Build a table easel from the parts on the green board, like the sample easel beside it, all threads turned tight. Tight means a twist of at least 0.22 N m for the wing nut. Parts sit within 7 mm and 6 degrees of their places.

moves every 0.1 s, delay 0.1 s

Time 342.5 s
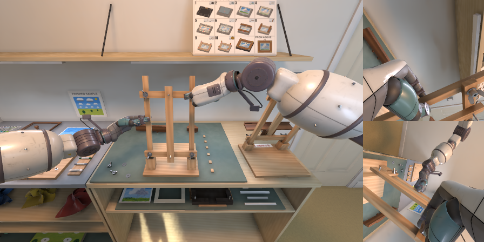C530 R517552389472541587408512464000t529555600i527555652m509555593e642560294 L466581392598479506500473404001t522456653i524426654m509444578e351553275 E500530

R491487503i499505502
R495485504
R500484504
R506485504
R510487503
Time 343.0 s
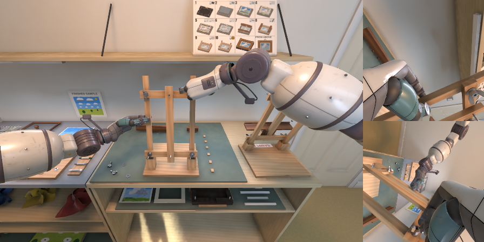C530 R514546390472541587408512464000t529555600i526562654m509555593e640558297 L466581392598479505500473404001t522456653i524426654m509444578e351553275 E500530

R514491502
R515496500i500497499
R516502499
R515506499i501496498
R511510498i501495498
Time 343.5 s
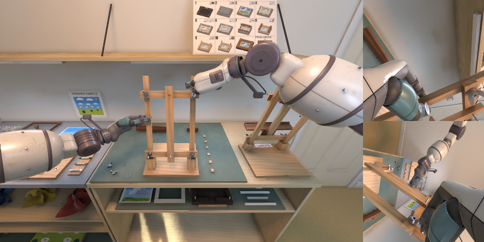C530 R520543391472541587408512464000t529555600i525563655m509555593e643557294 L466581392598480505500473404001t522456653i524426654m509444578e351553275 E500530

R507513497e508503491
R503515496i499501501 Lt500477492i504523491
R498515496i499502501
R493515497i500501500
R489511498i500498499
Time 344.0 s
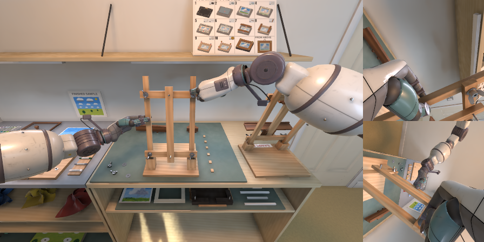C530 R523549390472541587407512464000t529555600i526560654m509555593e646559291 L466581392598480506500473404001t522456653i525426654m509444578e351553275 E500530

R486507498i500499499
R485503499i499502501
R485498500i499503501
R486493502
R489489503i500502500
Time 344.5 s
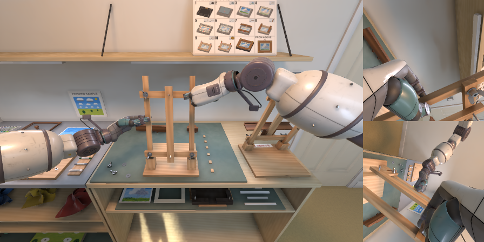C530 R517552389472541587408512464000t529555600i527555652m509555593e643561293 L466581392598480506500473404001t523456653i525426655m509444578e351553275 E500530

R492486504
R498484504i499503501e497490505
R503483503501500500500i499504502
R508484503i499503502
R511485502i500501500
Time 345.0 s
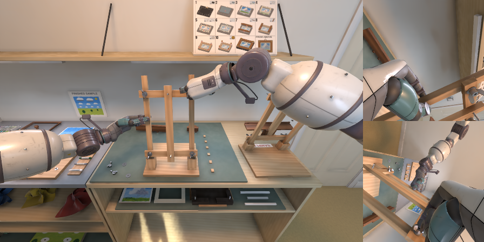C530 R514547390472541587408513464000t529555600i527556651m509555593e640557297 L465581392598479506500473404001t523456653i525426655m509444578e351552274 E500530

R514488501i500497499
R516494500i501495498
R516502499i502490496
R513508498i501493497
R509505495i501492497
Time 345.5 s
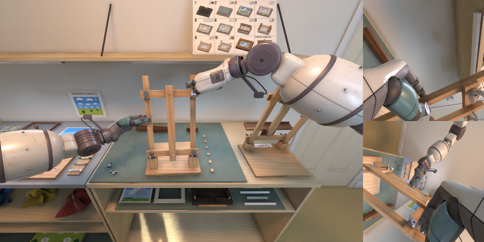C530 R520543391471540587408512464000t529555600i526560653m509555593e643557294 L467581392598480506500473404001t522456653i525426655m509444578e351553275 E500530

R504501491i500498500
R498499488i499505502
R493500488i499506502
R485497492
R479493497i500502501e489493512
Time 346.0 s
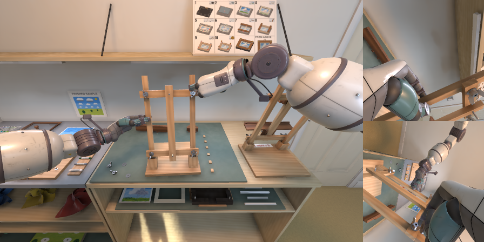C530 R522544387472540587408513464000t529554600i526559653m509555593e645557291 L466581392598480506500473404001t522456653i525426655m509444578e351553275 E500530

R483494500e491493510
Ri500501500
hold
hold
hold
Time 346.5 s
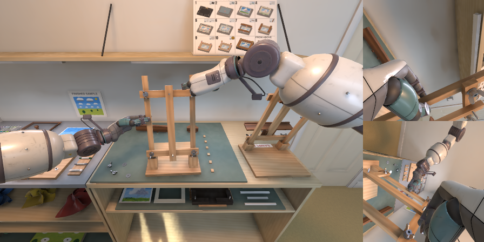C530 R516542386472541587408513464000t529554600i526559653m509555593e642555295 L466581392598480506500473404001t522456653i525426655m509444578e351553275 E500530

hold
hold
R498500500
hold
hold
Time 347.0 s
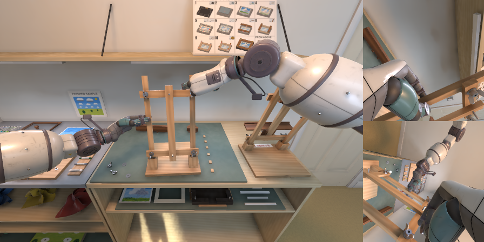C530 R516542386472541587408513464000t529554600i526559653m509555593e642555295 L466581392598480506500473404001t522456653i525426655m509444578e351553275 E500530

Lt501477491
hold
R500499496
R501497489
R501497488
R500498493
hold
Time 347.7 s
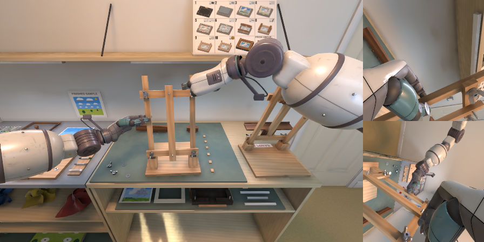C530 R516541383472540587408513464000t529554600i526559653m509555593e643555294 L466581392598480506500473404001t522456653i525426655m509444578e351553275 E500530

hold
L501500502
L503500502
L502500502
hold
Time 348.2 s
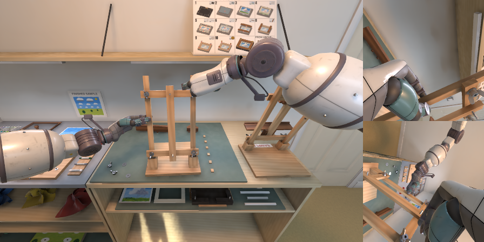C530 R516541382472541587408513464000t529554600i526559653m509555593e644555293 L467581393598480506500473404001t522456653i525426655m509444578e352553276 E500530

L500500500
hold
hold
hold
R500513496500500498500
R501527491500499496500
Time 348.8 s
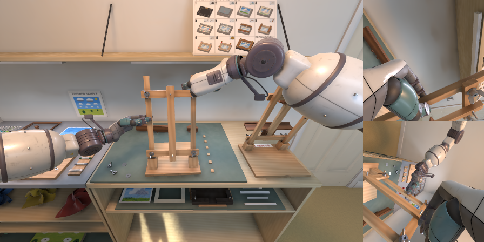C530 R516541382472540587408513464000t529554600i526559653m509555593e644555294 L467581393598480506500473404001t523456653i525426655m509444578e352553276 E500530

R502541486500498493500 Lt502477492i503522492
R502547484500498492500e508509490
R502551484500498492500e507510490
R502552485500497492500e507512490
R502553486499496492500
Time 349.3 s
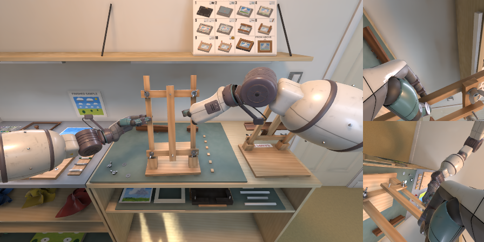C530 R517565375475544586411525461000t529554600i526559653m509555593e647560289 L467581393598480506500473404001t524457653i527426655m509444578e352553276 E500530

R502554487499496494500
R502553489500497495500
R501554489499497496500
R500553492499497497500e502517492
R500552496500497498500e500516493
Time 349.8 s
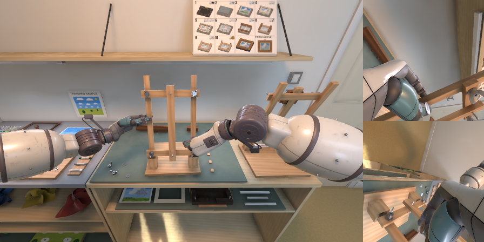C530 R517594369474547584417533456000t529554600i526559653m509555593e649570284 L467581393598480506500473404001t524456653i527426655m509444578e352553276 E500530

R498540503500498498500
R497527507
R497513506
R499504502500499500500
hold
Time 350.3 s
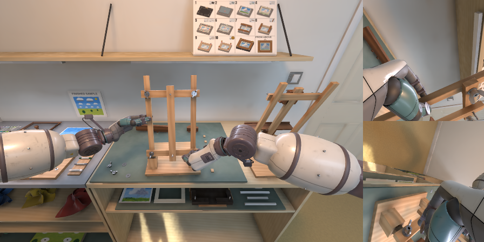C530 R516610370473547584419535454000t529554600i526559653m509555593e648576283 L467581393598480506500473404001t524456653i527426655m509444578e352553276 E500530

R501499500
hold
R500500503500501500500
R501500506
R501501511499501500500
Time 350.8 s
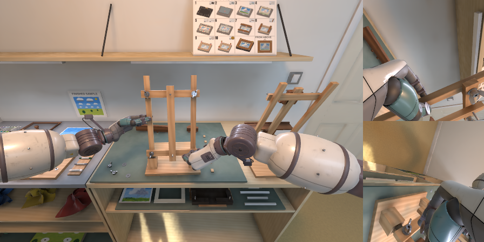C530 R517610371473547584419535454000t529554600i526559653m509555593e648576283 L467581393598480506500473404001t524456653i527426655m509444578e352553276 E500530

R500503515
R499503512
hold
hold
hold
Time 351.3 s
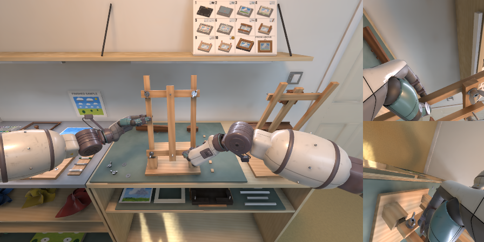C530 R517611376473548584418535454000t529554600i526559653m509555593e646577285 L467581393598480506500473404001t524456653i527426655m509444578e352553276 E500530

hold
Lt502477492i501523491
hold
R501500500
hold
hold
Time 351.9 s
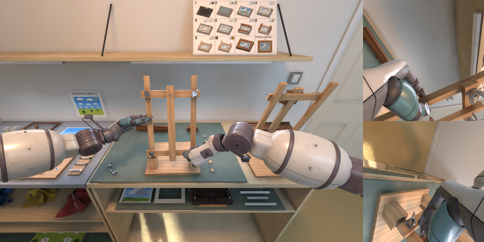C530 R517611376473548584418535454000t529554600i526559653m509555593e646577285 L467581393598479506500473404001t522457653i524427655m509444578e352553276 E500530

hold
R506499500
R512498500
R515500500
R514504499
R512509499i499501501
